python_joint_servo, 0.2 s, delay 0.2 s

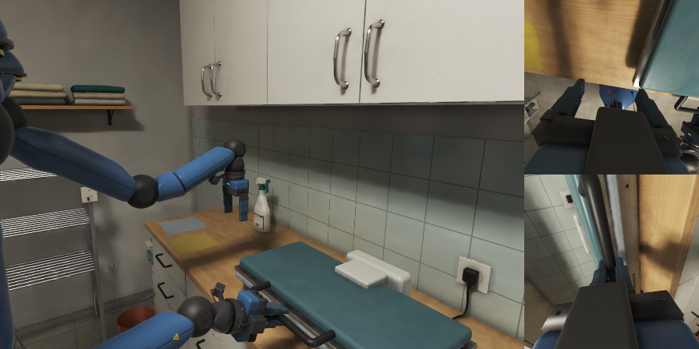R joints -8 -9 104 -17 -27 108, 581 -173 118, 93 0 -36, -36 0 -93, 18. L joints 0 49 66 0 -115 0, 681 215 243, 0 0 -100, 0 -100 0, 94. Torso joints 818. Camera 165 -710 597, 55 81 -20, 83 -56 0
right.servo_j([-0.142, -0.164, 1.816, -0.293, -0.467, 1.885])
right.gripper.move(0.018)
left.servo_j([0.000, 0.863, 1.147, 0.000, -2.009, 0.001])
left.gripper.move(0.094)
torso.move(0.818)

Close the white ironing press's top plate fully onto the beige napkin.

right.servo_j([-0.141, -0.168, 1.821, -0.286, -0.478, 1.877])
right.gripper.move(0.058)
left.servo_j([-0.001, 0.865, 1.145, 0.000, -2.010, 0.001])
